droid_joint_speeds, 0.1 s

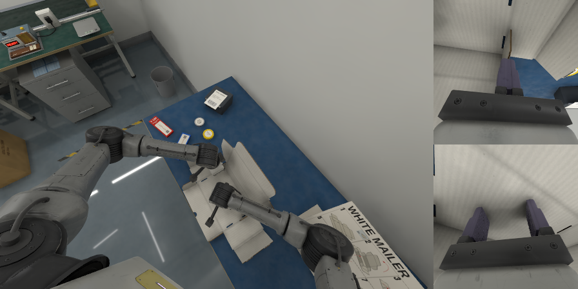R joints 45 7 -101 91 43 -78 82, 311 61 18, 1 -1 -100, -19 98 -2, 64. L joints 42 40 -79 107 41 -71 38, 424 149 85, 19 -11 -98, 52 85 0, 0. Torso joints 493. Base. Camera 213 30 820, 37 21 -90, 48 -88 0

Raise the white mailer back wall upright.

[0.29, -0.04, -0.20, 0.49, -0.01, -0.43, -0.09, 0.32, 0.00, 0.01, 0.00, 0.01, 0.00, -0.01, 0.00, 1.00, -0.003, 0.000, 0.000, 0.00]
